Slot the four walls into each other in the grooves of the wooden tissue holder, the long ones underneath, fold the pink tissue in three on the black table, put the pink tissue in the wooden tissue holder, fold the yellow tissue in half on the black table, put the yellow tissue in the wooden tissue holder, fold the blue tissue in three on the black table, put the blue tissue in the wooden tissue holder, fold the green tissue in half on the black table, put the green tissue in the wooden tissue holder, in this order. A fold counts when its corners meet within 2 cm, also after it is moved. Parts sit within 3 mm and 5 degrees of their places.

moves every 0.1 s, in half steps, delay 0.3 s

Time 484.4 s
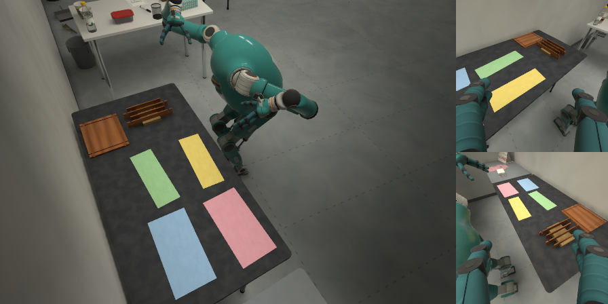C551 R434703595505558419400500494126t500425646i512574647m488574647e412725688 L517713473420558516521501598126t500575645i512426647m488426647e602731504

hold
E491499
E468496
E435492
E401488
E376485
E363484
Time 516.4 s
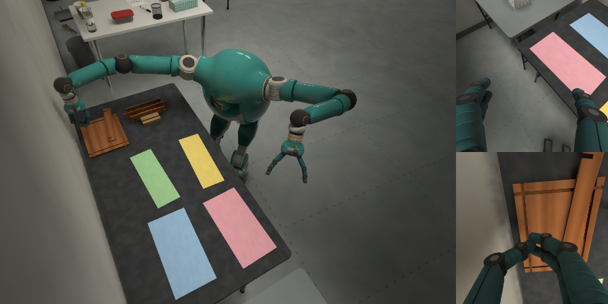C551 R326763499504600501587496549000t500500642i512501644m488501644e373711554 L564736411488582444402500521126t500575645i512426647m488426647e631700486

Ri500484490m500484490
Rt500518486i500485491
Rm500485491
R509494505t500513490i500489494m500489494 Lt500492500i500509500m500509500
R527484514t500507494i500494497m500494497 Lt500488500i500512500m500512500
R551474522499492502500t500504495i500497498m500497498 Lt500489500i500511500m500511500
R574466525499480504500t500493500i500508501m500508501 Lt500491500i500511500m500511500
R583468514498466506500t500480503i500520503m500520503 Lt500493500i500511500m500511500
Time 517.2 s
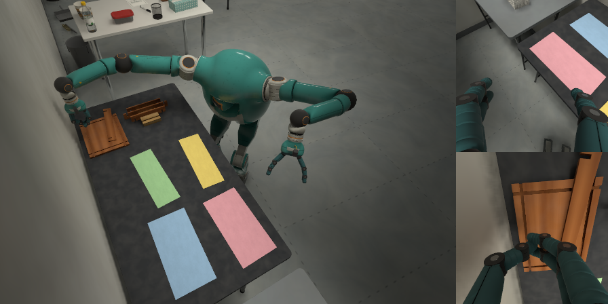C551 R328761500504600501587496549000t500499641i512501644m488501644e372710558 L563736411488582444402500521117t500568646i512434647m488434647e631700486

R577478497498450509500t500476504i500524504m500523504 Lt500494500i500511500m500511500
R569484483497440510500t500482504i500517503m500517503 Lt500494500i500511500m500511500
R566488478497438510500i500508501m500508501 Lt500494500i500511497m500511497
R567488479497438510500t500498501i500502500m500502500 Lt500493500i500511493m500511493
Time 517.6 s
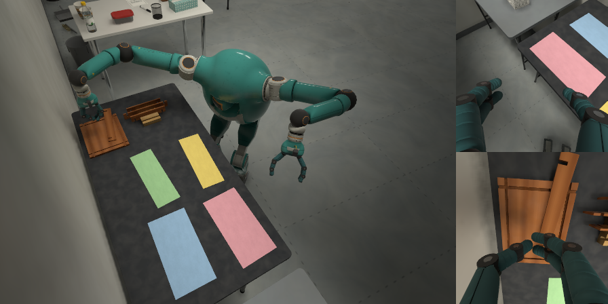C551 R344755503499600499573501568016t500483643i512516647m488516646e373704572 L564736411488582444402500521094t500558646i512447647m488447647e631700486

R566488481497436513500t500501501i500500499m500499500 Lt500492500i500512487m500512487
R566486481496436512500i500499499 Lt500491498i500510487m500510487
R566488481497438510500 Lt500491494i500504493m500504493
R566488481497438510500t500501500i500499500 Lt500491491i500502496m500502496
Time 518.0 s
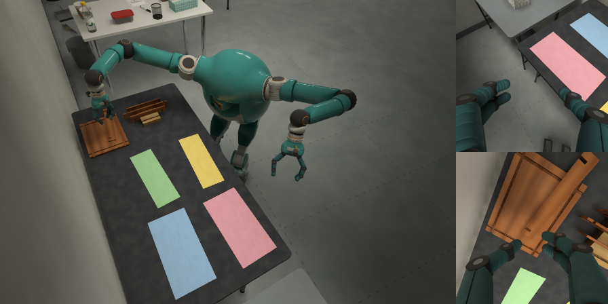C551 R358753498492600495534508594031t500475645i512523647m488524647e374702575 L564736411488582444402500521071t500550646i512462640m488462640e631700486

R565488480496438512500m500499499 Lt500490488i500501498m500501498
R566488481496436512500t500501500i500499500 Lt500496493
R566488481496436512500i500499500m500499499 Lt500498495
R565486480496438512500t500501500i500499500 Lt500498496
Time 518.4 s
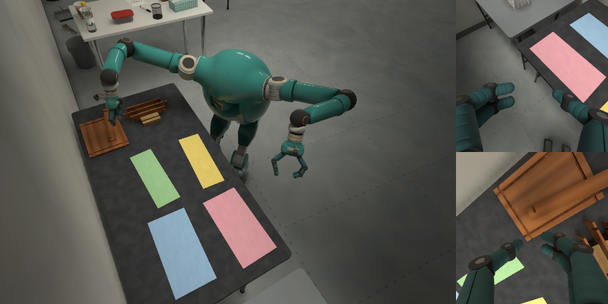C551 R372750494488598487487511599029t500477645i512522647m488522647e374701576 L563736411488582444402500521053t500537637i512468632m488468632e631700486

R565486480496438512500 Lt500498499i500501499m500501499
R566488481497438513500e500496484 Lt500497502i500503499m500503499
R565488482497438513500 Lt500499499i500499500m500499500
R565488480496438512500
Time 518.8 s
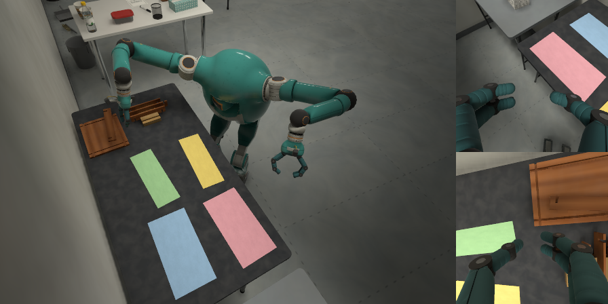C551 R386747489487597478443511581027t500478645i512521647m488521646e374702574 L563736411488582444402500521048t500534631i512469631m488469631e631700486

R565488480497438510500
R562488480497440510500 Li500499500m500499500
R556490483497444510500
R547492486498454509500
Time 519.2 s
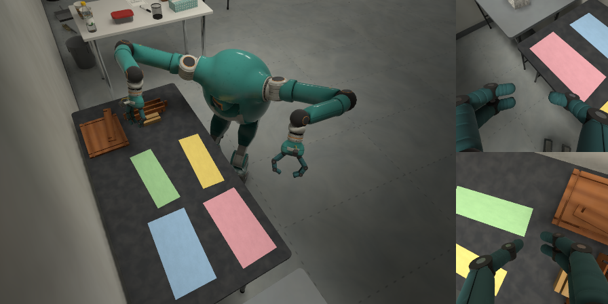C551 R400744485491595471412506547026t500478645i512521647m488521646e373702569 L563736411488582444402500521047t500533630i512468631m488468631e631700486

R533494490498468506500
R519496495498480503500
R507498498
hold
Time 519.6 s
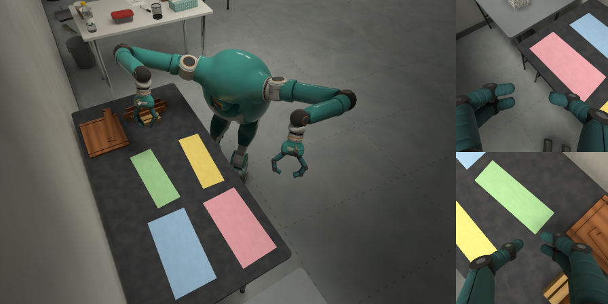C551 R410742482496594467401500514026t500478645i512521647m488521646e373703563 L564736411488582444402500521048t500533630i512468631m488468630e631700486

hold
B500500498
B500498491
B499496482
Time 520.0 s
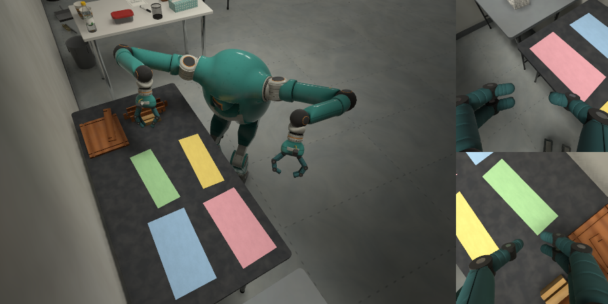C551 R411742481497594466401500510026t500478645i512521647m488521646e373703563 L563736411488582444402500521048t500533630i512468630m488468630e631700486

B499493472
B499491463
B499489454
B498487446
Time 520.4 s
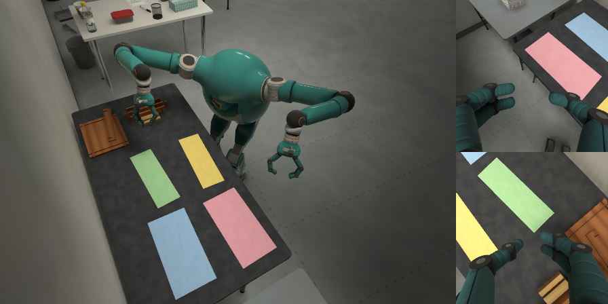C551 R406742487495594466401500515026t500478645i512521647m488521646e372703571 L555736410485582445403500525048t500533630i512468630m488468630e626700482

B497486439
B497485433
B497483428
B497482423
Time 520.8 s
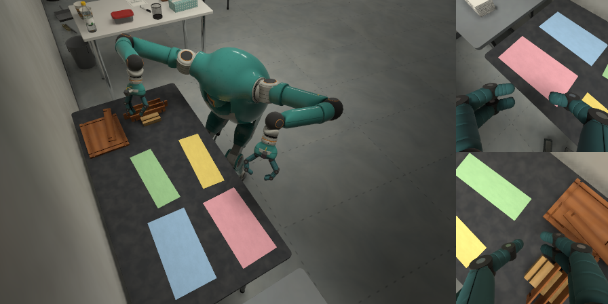C551 R390742508490594467405500531026t500478645i512521647m488521646e370703596 L525736408477582448408500540048t500533630i512468630m488468630e607700469

B497482420
B497481418
B496481418
B496481418
